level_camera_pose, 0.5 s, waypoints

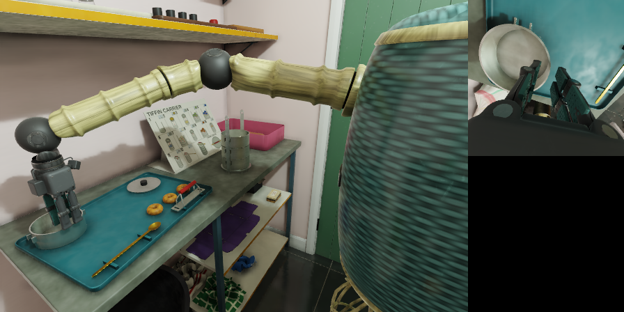R -464 387 557, 0 100 0, 89 0 -45, 30. Base. Camera 471, -1 37 93, 100 3 0
R384597389500600500589500455030 B500500500

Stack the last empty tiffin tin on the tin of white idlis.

R384605389500600500589500455030
